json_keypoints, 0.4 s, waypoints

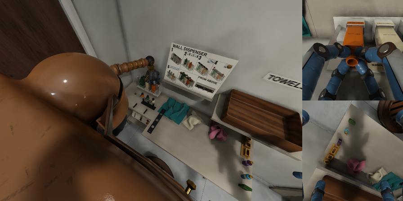R 487 -454 468, 0 0 -100, 0 100 0, 195, tips 0 -110 179, 109 0 179, 0 109 179, -109 0 179. L 671 600 188, 18 -3 -98, -82 54 -17, 18, tips 0 18 177, 19 0 177, 0 -19 177, -18 1 177. Base. Head 45 53. Camera 88 53 946, 42 42 -80, 71 -70 0
{"right": {"points": [487.6, -453.8, 588.2, 487.3, -561.5, 468.2, 487.3, -346.1, 468.3], "thumb": [0.0, -109.6, 178.9], "index": [109.4, -0.1, 179.0], "middle": [0.1, 109.4, 179.0], "ring": [-109.4, -0.1, 179.0]}, "left": {"points": [649.5, 603.9, 305.6, 655.3, 610.0, 184.4, 686.5, 589.5, 190.8], "thumb": [0.0, 18.5, 176.9], "index": [18.6, 0.1, 176.9], "middle": [0.1, -19.0, 177.3], "ring": [-18.4, 0.7, 176.8]}, "base": [0.0, 0.0, 0.000], "head": [0.790, 0.930]}

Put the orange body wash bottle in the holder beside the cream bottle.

{"right": {"points": [487.3, -453.9, 588.2, 487.1, -561.6, 468.2, 487.1, -346.2, 468.2]}, "left": {"points": [649.4, 603.8, 303.2, 654.3, 610.9, 181.9, 687.4, 589.1, 188.6], "thumb": [0.0, 19.9, 177.1], "index": [20.1, 0.1, 177.1], "middle": [0.1, -20.5, 177.7], "ring": [-19.8, 0.7, 177.1]}}
